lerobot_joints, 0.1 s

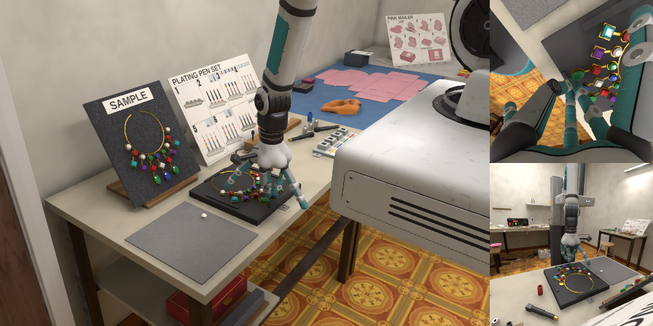R joints 22 64 97 1 19 54, 532 -187 800, 0 1 -100, 23 -97 -1, 0, tips 0 -5 147, 105 -34 135, 5 6 151, -7 7 148, -108 -35 134. Torso joints 832. Base. Camera -3 551 1371, 57 -68 -47, -77 -64 0
{"j1.pos": 21.8, "j2.pos": 63.8, "j3.pos": 96.7, "j4.pos": 1.2, "j5.pos": 19.5, "j6.pos": 53.6, "grip.pos": 0, "thumb_x.pos": 0.0, "thumb_y.pos": -4.7, "thumb_z.pos": 146.7, "index_x.pos": 105.5, "index_y.pos": -34.5, "index_z.pos": 135.0, "middle_x.pos": 5.4, "middle_y.pos": 5.7, "middle_z.pos": 150.9, "ring_x.pos": -7.3, "ring_y.pos": 7.0, "ring_z.pos": 147.9, "little_x.pos": -107.6, "little_y.pos": -35.1, "little_z.pos": 133.9, "t1.pos": 832.4, "forward.pos": 0.0, "left.pos": 0.0, "turn_left.pos": 0.0}

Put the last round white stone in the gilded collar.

{"j1.pos": 20.5, "j2.pos": 64.0, "j3.pos": 95.9, "j4.pos": 1.1, "j5.pos": 20.0, "j6.pos": 54.9, "grip.pos": 3, "thumb_x.pos": 0.0, "thumb_y.pos": -14.7, "thumb_z.pos": 146.7, "index_x.pos": 109.5, "index_y.pos": -35.5, "index_z.pos": 132.0, "middle_x.pos": 4.4, "middle_y.pos": 6.7, "middle_z.pos": 146.9, "ring_x.pos": -9.3, "ring_y.pos": 13.0, "ring_z.pos": 146.9, "little_x.pos": -110.6, "little_y.pos": -36.1, "little_z.pos": 130.9, "t1.pos": 832.4, "forward.pos": 0.1, "left.pos": -0.1, "turn_left.pos": 0.0}
